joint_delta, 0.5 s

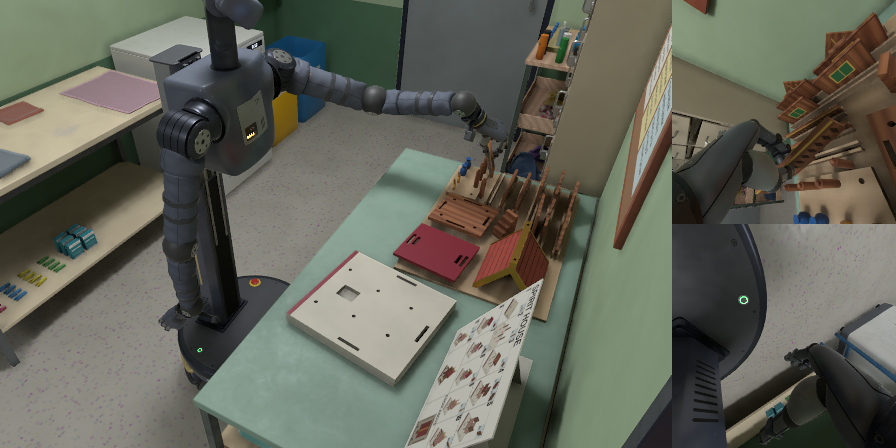R joints -6 13 -99 25 -83 32 -103, -158 -173 421, -63 68 -39, -27 -65 -71, 96, tips 15 -12 123, 21 106 124, 4 106 125, -13 107 122, -28 104 102. L joints 64 32 -41 62 18 -78 23, 728 406 987, -3 34 -94, -96 -27 -7, 3, tips 15 -37 124, 25 -55 126, 6 -56 125, -10 -42 56, -22 -42 51. Torso joints 706. Base. Camera 858 -1094 1821, -32 72 -62, 91 41 1

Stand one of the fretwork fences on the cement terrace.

R500500500499500500499500 L486483493560448387604497t501488497i498506498m500505498r500501500l501501501
